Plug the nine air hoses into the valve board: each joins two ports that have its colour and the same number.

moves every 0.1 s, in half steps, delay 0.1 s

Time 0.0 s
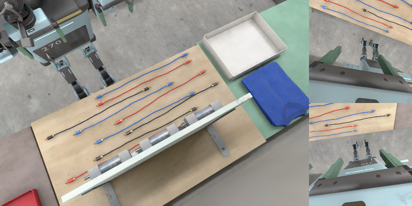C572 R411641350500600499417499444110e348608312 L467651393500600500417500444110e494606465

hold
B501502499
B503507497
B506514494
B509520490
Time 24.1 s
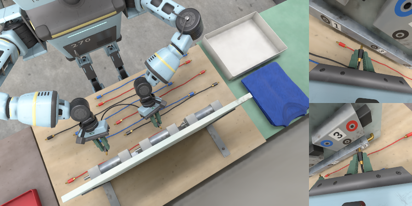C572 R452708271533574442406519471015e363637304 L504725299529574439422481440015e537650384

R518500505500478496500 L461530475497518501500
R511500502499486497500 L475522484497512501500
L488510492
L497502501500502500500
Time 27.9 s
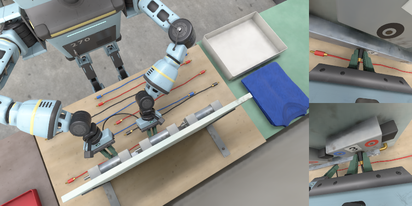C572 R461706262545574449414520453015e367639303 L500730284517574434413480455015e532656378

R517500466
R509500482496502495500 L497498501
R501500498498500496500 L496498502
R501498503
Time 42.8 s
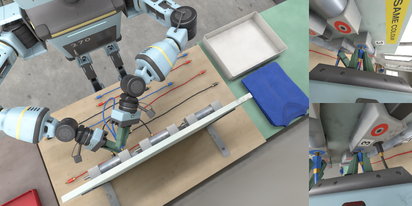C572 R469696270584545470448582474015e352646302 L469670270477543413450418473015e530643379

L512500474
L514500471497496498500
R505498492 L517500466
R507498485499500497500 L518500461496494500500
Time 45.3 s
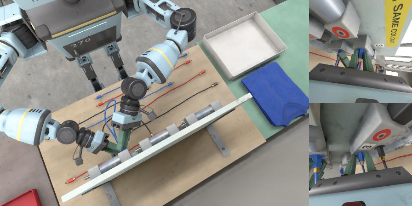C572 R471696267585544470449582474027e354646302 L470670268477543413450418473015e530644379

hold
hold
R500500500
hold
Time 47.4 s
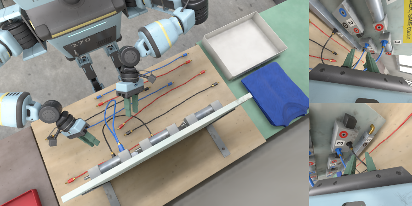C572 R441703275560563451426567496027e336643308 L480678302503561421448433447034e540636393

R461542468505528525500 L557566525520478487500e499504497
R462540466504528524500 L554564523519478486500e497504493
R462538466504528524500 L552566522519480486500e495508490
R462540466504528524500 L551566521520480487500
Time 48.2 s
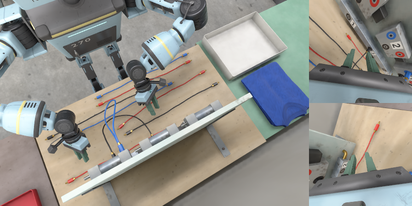C572 R424721259507580440413535536027e351647302 L505709313539577449460465415034e539642389

R465540463504526524500 L545566519519478486500
R467536462504526524500 L544562517518480488500
R467540462504528524500 L541564517519480489500
R467538459502528523500 L540564516520480487500e480526473
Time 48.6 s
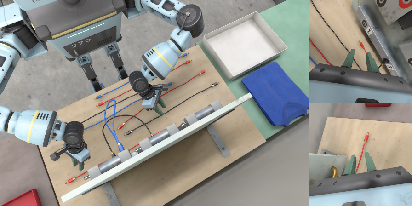C572 R416730251480580444418517554027e362652300 L515723317553578468471481406034e537649384

R467538459503526521500e549544494 L538562515519480486500
R470534466504524519500e541554496 L533554505515482488500
R476530475504520517500e539544499 L523546491513486492500
R484518480501514513500 L513532473510490492500
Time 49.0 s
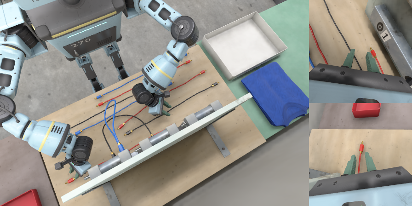C572 R409738243457577452428503570027e372661299 L522736318564576486484496401034e531656377

R490510489500508507500 L499518454505494496500
R496504495 L488506442
L484500440500500500500
L488500449
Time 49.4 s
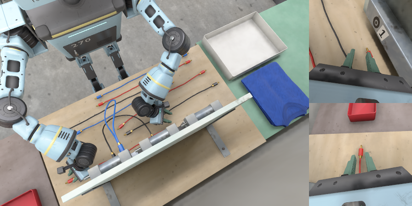C572 R407740240451575455432500573027e375663300 L522740310566574492488500401034e524660372

L492498464
L496498481
L498500492
hold
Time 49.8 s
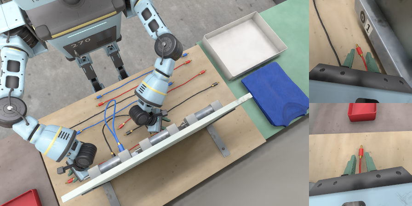C572 R407740240451575455432500573027e375663300 L520740302566574492488500401034e518663368

hold
hold
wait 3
R498504499 L503502502
R495508497500498500500 L507506504
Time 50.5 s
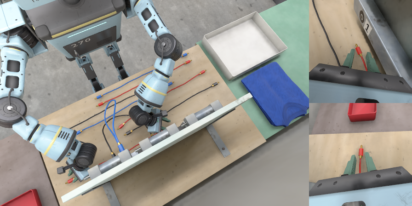C572 R407740240451575455432500573027e375663300 L520740302566574492488500401034e518663368

R492512495500496500500 L512512508
R491514492500496500500 L515514510
R491514492 L515512510
R493510496500498500500 L510508507
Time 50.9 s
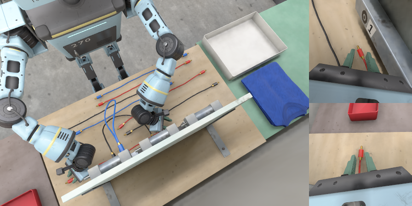C572 R405743239452575454430500572027e374665299 L523742303566574492488500401034e520664369

R497504498 L505504503
hold
hold
hold
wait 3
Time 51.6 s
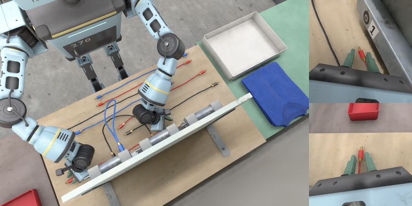C572 R405743239453575453430500571027e373665299 L524743304566574492488500401034e521665369

R498498499 L499498497500502500500
R496496495 L500498493500504500500
R491500492 L501502491500504500500
R491510492499500502500 L504512491500504500500
R493520493 L506520494
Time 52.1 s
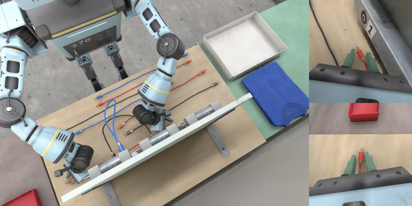C572 R403744237452574453430500571027e373665299 L524744302566574490485500401034e520665369

R496524495 L506524499
R497518498 L503518499
R498512499 L501512498
hold
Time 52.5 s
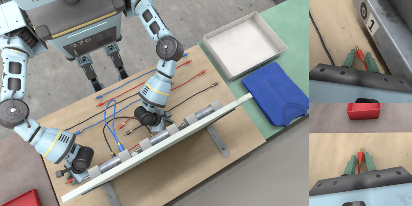C572 R403747237452574453430500571027e374668299 L525747302566574490485500401034e519668369

L500504500
hold
R498506499501500498473 L500504500501500498466
hold
hold
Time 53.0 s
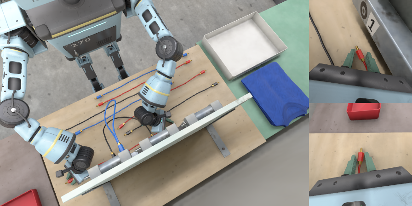C572 R403747237452574453430500571016e374668300 L525748302567574490485500401034e519668368

hold
hold
hold
hold
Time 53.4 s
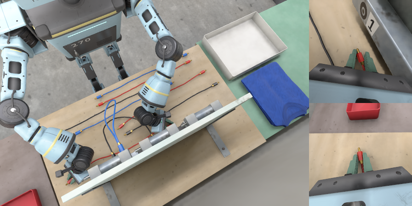C572 R403747237452574453430500571015e374668299 L525747302567574489485500401014e519668368

hold
hold
hold
L500504500500500500513
hold
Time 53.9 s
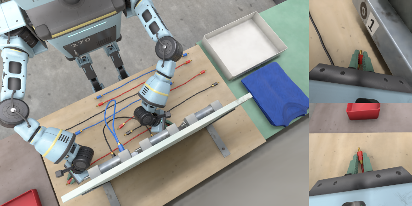C572 R403747237452574453430500571015e374668299 L525748302567574490485500401021e519668368

hold
R501506498500500500500
L499502497
L497496498
L491488499
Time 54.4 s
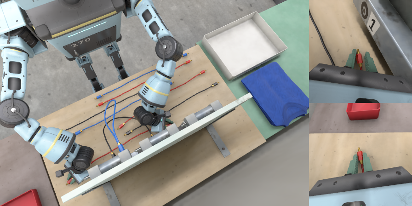C572 R403747237452574453430500571015e374668299 L525748302567574490485500401026e519668368

R499506497 L486480500
L483474501
L480472501
L483478501
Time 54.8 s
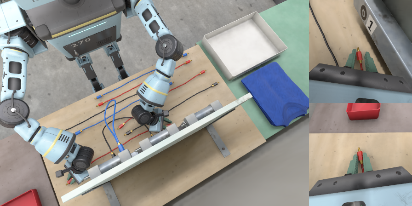C572 R403747237452574453430500571015e374668299 L521743302567574489485500401026e519664368

L487486501502500501500
L493492500
L498496499
hold
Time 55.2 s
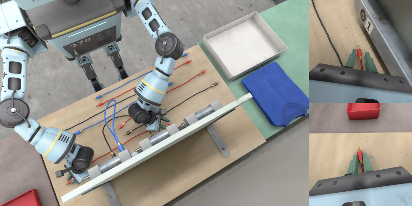C572 R403747237452574453430500571015e374668299 L519740303566574490484500401026e519663368

hold
hold
hold
hold
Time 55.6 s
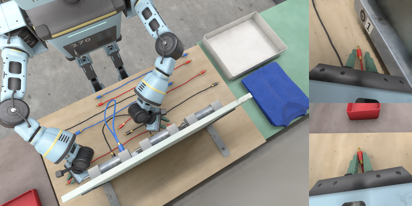C572 R403747237452574453430500571015e374668300 L519740303566574490484500401026e519663368

hold
hold
hold
L499502497
hold
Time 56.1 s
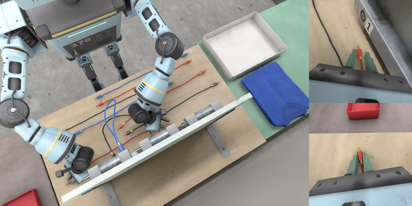C572 R403747237452574453430500571015e374668299 L519740303566574490485500401026e519663368

hold
hold
L500504500500506500505
L502506501500512500500
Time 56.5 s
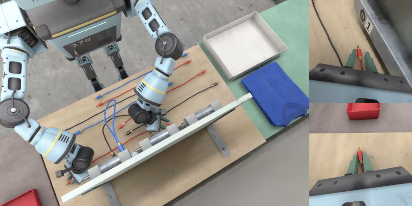C572 R403747237452574453430500571015e374668299 L519740303566574489484500401028e519663368

L506514499500516500500
L507520497500518500500
L508530498500514500500
L509532497500508500500
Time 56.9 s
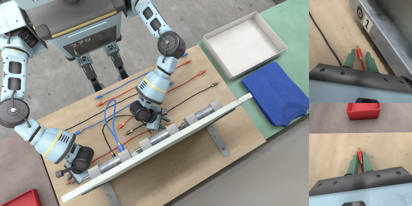C572 R403747237452574453430500571015e374668300 L520742303565574482474500404031e521663370

L505526496
L502516497
hold
hold
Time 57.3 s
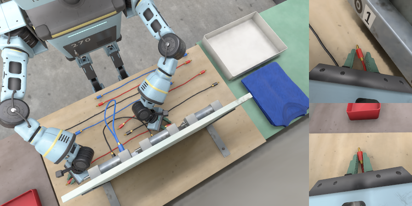C572 R403747237452574453430500571015e374668300 L521747302564574480470500405031e522666370

hold
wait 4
L504502498
L506502499
hold
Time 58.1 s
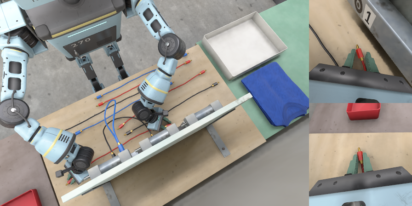C572 R403747237452574453430500571015e374668300 L521747302564574480470500405031e522666370

L504504498
hold
L503504499
L503504499500500500469
hold
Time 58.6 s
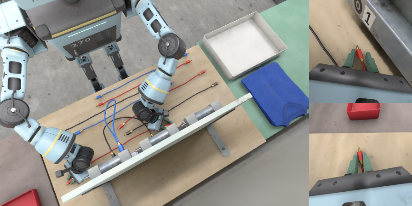C572 R403747237452574453430500571015e374668300 L521747302564574480470500405027e522666370

hold
hold
hold
hold
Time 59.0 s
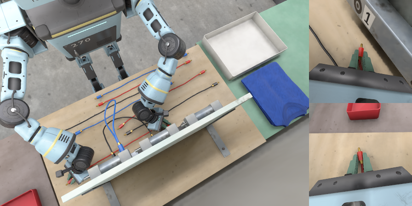C572 R403747237452574453430500571015e374668300 L521747302564574479470499405013e522666370

hold
hold
L504506500501500498512
hold
hold
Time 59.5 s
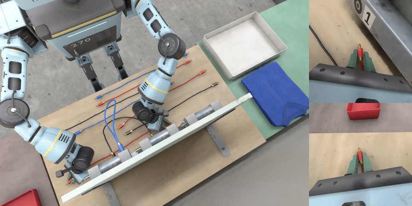C572 R403747237452574453430500571015e374668300 L522747302564574480470500405025e522666370

hold
L501504498
L498500499
L494494501
L486484503
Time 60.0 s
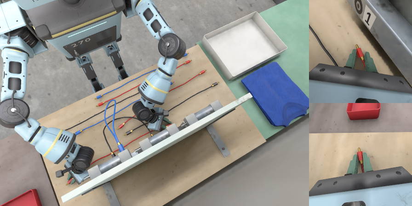C572 R403747237452574453430500571015e374668299 L521747302564574480470500405025e522665370

L483476504
L481474504
L481474504
L486480503
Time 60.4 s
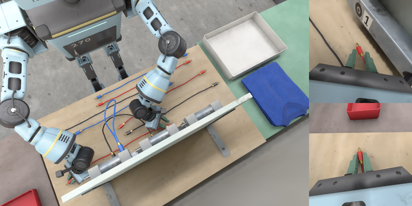C572 R403747237452574453430500571015e374668299 L517741304564574480470500405025e522662370

L490488501
hold
hold
hold
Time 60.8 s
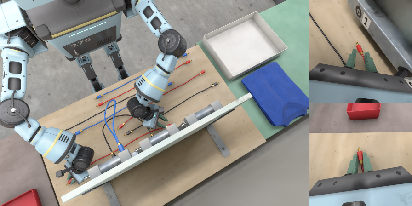C572 R403747237452574453430500571015e374668299 L516740304564574480470500405025e522661370

hold
hold
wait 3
L507504497500500500507
L514508497502498501500
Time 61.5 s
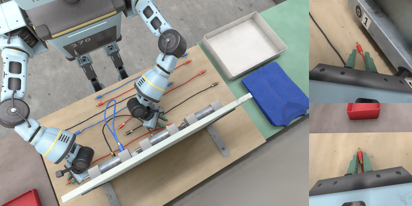C572 R403747237452574453430500571015e374668299 L516740304564574480470500405030e522661370

L524516496
L528522494499498502500
L523528494
L515528495
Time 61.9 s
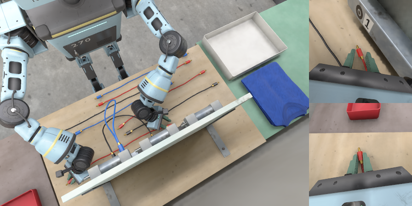C572 R403747237452574453430500571015e374668300 L522744303564575481472500404032e523664371

L507522497
L504514498
L501508498
hold
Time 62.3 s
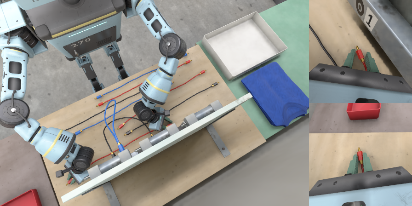C572 R403747237452574453430500571015e374668300 L523747302564574481472500404032e523666370

hold
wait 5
L500504500500500500468
hold
hold
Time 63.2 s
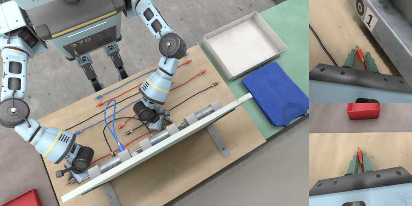C572 R403747237452574453430500571015e374668300 L522747302564574480472499404019e522666370

hold
L506508502
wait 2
L506508502503500499500
hold
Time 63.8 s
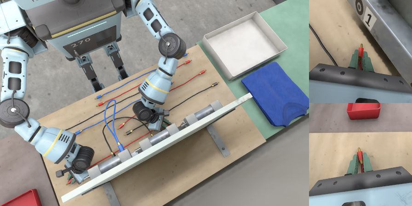C572 R403747237452574453430500571015e374668300 L522747302564574480472499404013e522666370

L506508502503500499510
L506508502500500500504
L504504500500500500500
L501500498
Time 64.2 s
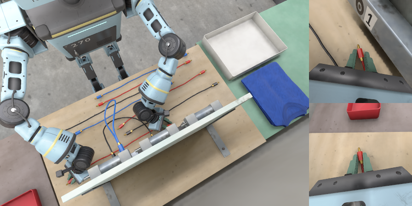C572 R403747237452574453430500571015e374668300 L522747302564575481472499404019e522666370

L499496497501500498497
L507496497
L514500497
L511502498
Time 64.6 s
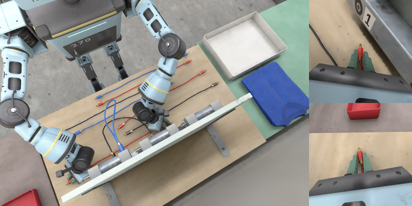C572 R403747237452574453430500571015e374668299 L522747302564574481471500404017e522666370

L507504500
hold
L506504502500500500491
L506504502500500500491
